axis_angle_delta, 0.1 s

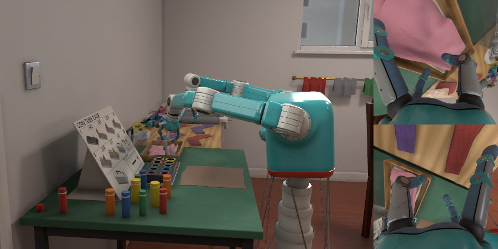R 571 -278 144, 11 0 -99, -97 21 -11, 50, tips 0 -32 123, 93 0 111, 0 32 123, -95 0 109. L 613 -71 81, 29 -31 -91, 95 22 23, 34, tips 0 24 123, 96 0 108, 0 -24 123, -96 0 108. Base. Camera 84 1556 481, 25 -95 -19, -97 -26 1

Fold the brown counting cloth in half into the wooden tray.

right gripper: 5.0; thumb: 0.0 0.0 0.0; index: 0.3 0.0 -0.3; middle: 0.0 0.0 0.0; ring: -0.2 0.0 -0.2
left position: 0.0 0.7 2.0; rotation: 0.75 -0.43 -0.51 4.9; gripper: 3.5; thumb: 0.0 0.0 0.0; index: -0.1 0.0 0.1; middle: 0.0 0.0 0.0; ring: -0.1 0.0 -0.1
base: 0.0 0.0 0.0
